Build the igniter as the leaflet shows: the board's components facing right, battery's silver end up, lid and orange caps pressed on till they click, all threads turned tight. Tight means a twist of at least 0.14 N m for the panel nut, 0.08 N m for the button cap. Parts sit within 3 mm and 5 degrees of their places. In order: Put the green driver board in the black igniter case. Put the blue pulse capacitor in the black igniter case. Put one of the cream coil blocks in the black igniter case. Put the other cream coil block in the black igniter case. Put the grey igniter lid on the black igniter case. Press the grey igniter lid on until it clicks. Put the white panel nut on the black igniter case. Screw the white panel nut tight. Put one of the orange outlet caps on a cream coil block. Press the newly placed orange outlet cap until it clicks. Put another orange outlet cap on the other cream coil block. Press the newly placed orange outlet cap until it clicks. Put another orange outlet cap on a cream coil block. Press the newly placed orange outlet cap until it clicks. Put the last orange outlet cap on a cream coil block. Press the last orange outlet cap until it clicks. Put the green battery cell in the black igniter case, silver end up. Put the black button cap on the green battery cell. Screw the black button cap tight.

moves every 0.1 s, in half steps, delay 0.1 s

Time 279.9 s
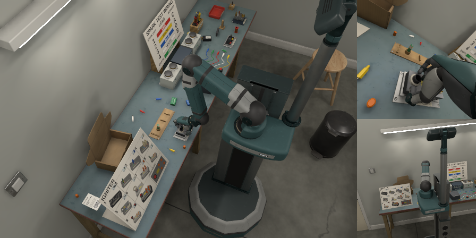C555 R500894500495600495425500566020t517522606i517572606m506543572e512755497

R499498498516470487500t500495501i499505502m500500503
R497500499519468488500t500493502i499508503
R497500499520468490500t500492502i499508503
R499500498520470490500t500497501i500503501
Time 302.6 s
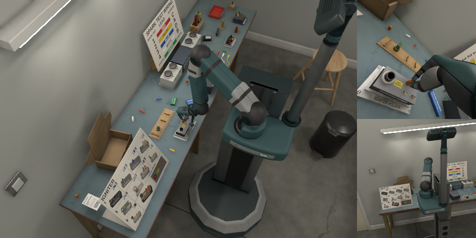C555 R503885515503599510418497557000t515538625i516556625m507544574e521746502

R500508500
R500510500
R500512500
R500514500i500498500
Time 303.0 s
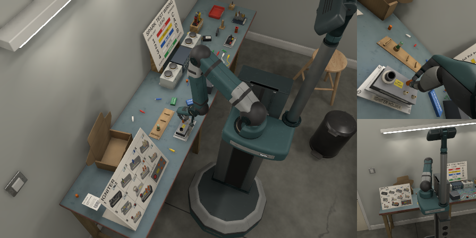C555 R503886515503599510418497557000t515538624i516556625m507544574e521746503

Rt501500500
R499512498
R499504498
R502494499
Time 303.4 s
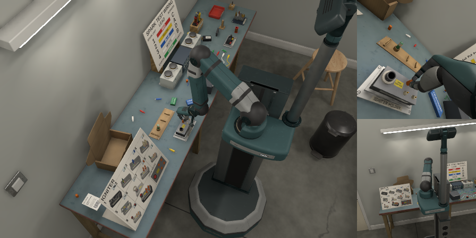C555 R503886515503599510418497557000t515538624i516556626m507544574e521746502

R502486499
R502482499
R500486500
Ri500501500
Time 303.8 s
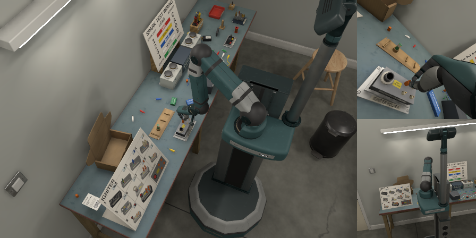C555 R503883515503599510418497557000t516538624i516555625m507544574e522743501

hold
hold
R502508499
R500516500
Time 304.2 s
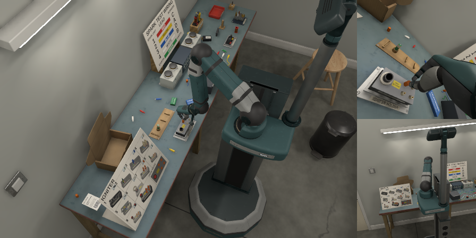C555 R503883515503599510418497557000t516538624i516555625m507544574e522744502

R500516500
R500510500
R500506500
R500506500
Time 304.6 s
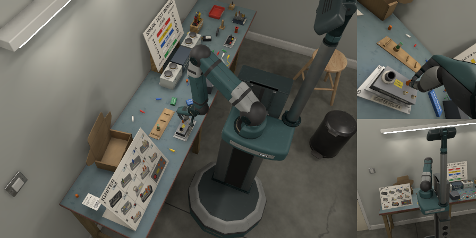C555 R503886515503599510418497557000t516538624i516556625m507544574e521746502

R500508500t499500500
R500510500
R500514500
R502516499
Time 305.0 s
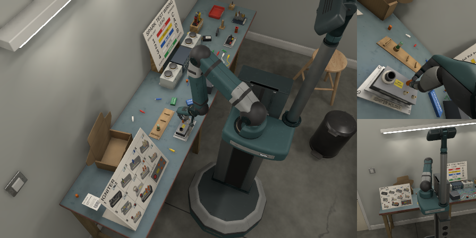C555 R503886515503599510418497557000t515538624i516556625m507544574e521747503

hold
R502514499i500499500
R502504499
R502494499t500501500
R500486500
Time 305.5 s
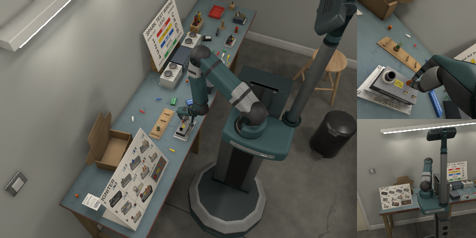C555 R503886515503599510418497557000t515538624i516556626m507544574e521746502

R500482500
R502486499
R500494500
Rt500499500
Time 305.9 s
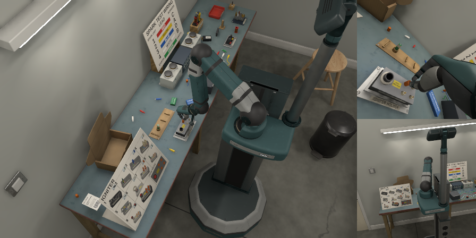C555 R503883515503599510418497557000t515539624i516555626m507544574e522743501

hold
hold
R502508499
R500516500
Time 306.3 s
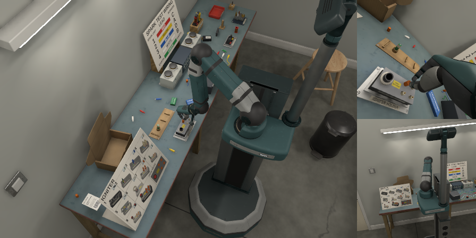C555 R503883515503599510418497557000t515538624i516555626m507544574e522744502

R500514500
R500508500
R500506500
R500506500
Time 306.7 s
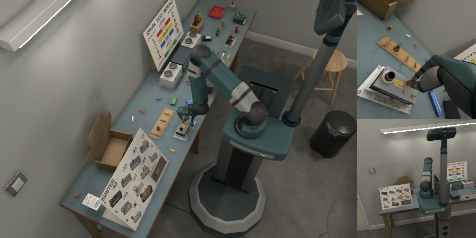C555 R503886515503599510418497557000t515538624i516555625m507544574e521746502

R500506500i500501500
R500508500
R502510499t501501500
R501512497
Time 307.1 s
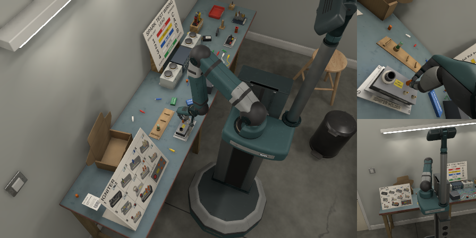C555 R503886515503599510418497557000t515538624i516555625m507544574e521746503

R499514498
R500516500
R502518499
R502514499
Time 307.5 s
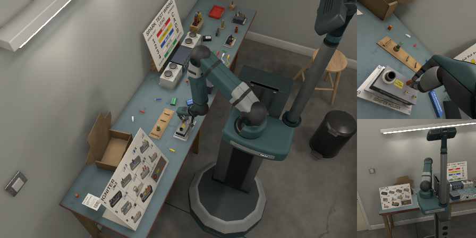C555 R503886515503599510418496557000t514538624i516556625m507544574e521747503

R502506499t501502500
R501496497t501505499i501496499m500500499
R501486497t501507498i501494498m500500497
R500480500i501493498
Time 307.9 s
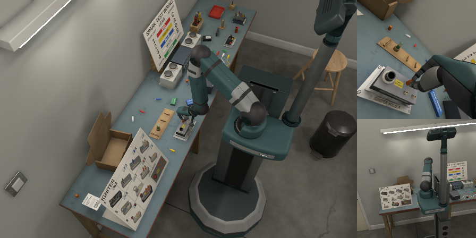C555 R503885515503599510418497557000t515541624i517554625m507544573e521745502

R500486500t500498501i499502501m500500501
R500494500t500497501
hold
hold
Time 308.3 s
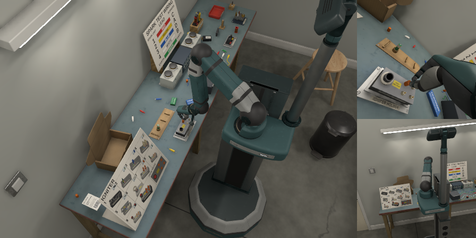C555 R503883515503599510418497557000t515539624i516555626m507544574e522743501

R499484503t500494500i499505500
R497472503t500489500i499511500
R497478503
Rt500493500
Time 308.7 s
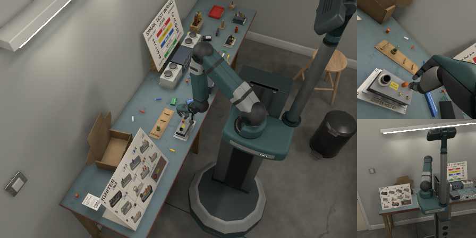C555 R503879515503599510418497557008t515530625i515564626m507544574e524739500

hold
hold
B499500500
B490500500
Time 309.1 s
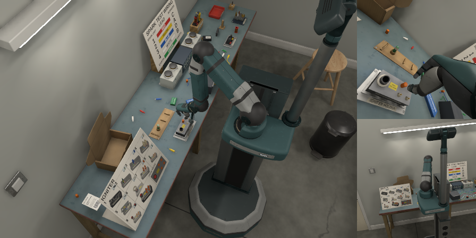C555 R503879516503599510418497557012t515528624i515566626m507544574e524739500

R500500500 B476500499
B461500498
B454500498
B455500499
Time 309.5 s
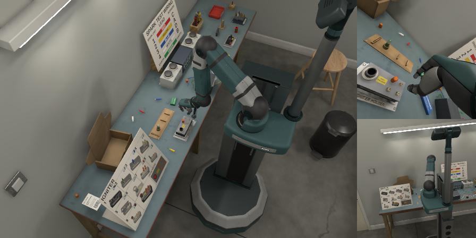C555 R509879529503599510418497557012t515528624i515566626m507544574e530739513

B465500499
B481500499
hold
hold
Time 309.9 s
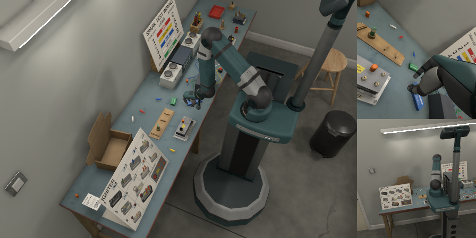C555 R513879538503599510418497558012t515528624i515566626m507544574e534739522

hold
hold
hold
hold
